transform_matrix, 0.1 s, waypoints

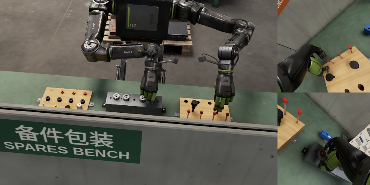R 504 87 869, 2 -1 -100, 100 0 2, 16, tips 17 25 106, 17 67 108, 6 43 73, -9 40 62, -21 38 58. L 570 364 939, 0 0 -100, -100 -1 0, 37, tips 15 -21 124, 24 -73 125, 6 -72 125, -10 -40 66, -21 -39 59. Base. Camera 1545 74 1869, -73 -3 -68, -8 100 4
right matrix: -0.004 1.000 0.015 0.504 1.000 0.004 -0.005 0.087 -0.005 0.015 -1.000 0.869; gripper: 0.016; thumb: 0.017 0.025 0.106; index: 0.017 0.067 0.108; middle: 0.006 0.043 0.073; ring: -0.009 0.040 0.062; little: -0.021 0.038 0.058
left matrix: 0.009 -1.000 0.000 0.570 -1.000 -0.009 0.003 0.364 -0.003 0.000 -1.000 0.939; gripper: 0.037; thumb: 0.015 -0.021 0.124; index: 0.024 -0.073 0.125; middle: 0.006 -0.072 0.125; ring: -0.010 -0.040 0.066; little: -0.021 -0.039 0.059
base: 0.000 0.000 0.000

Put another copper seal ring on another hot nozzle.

right matrix: -0.004 1.000 0.016 0.504 1.000 0.004 -0.005 0.087 -0.005 0.016 -1.000 0.869; gripper: 0.013; thumb: 0.017 0.027 0.106; index: 0.017 0.066 0.108; middle: 0.006 0.043 0.074; ring: -0.010 0.040 0.065; little: -0.021 0.038 0.059
left matrix: 0.010 -1.000 0.000 0.570 -1.000 -0.010 0.004 0.363 -0.004 0.000 -1.000 0.939; index: 0.023 -0.073 0.125; little: -0.021 -0.039 0.058
